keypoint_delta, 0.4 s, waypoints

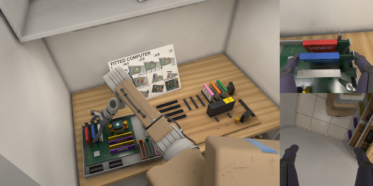R 640 627 113, 0 100 0, -53 0 85, 126, tips 0 -74 146, 0 74 147. L -337 930 612, -68 72 -15, -24 -2 97, 116, tips 0 66 146, 0 -67 147. Base. Camera 1006, -6 73 68, 100 9 0

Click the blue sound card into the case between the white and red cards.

R500500500 L502512499505504486499502514t500455500i500569491
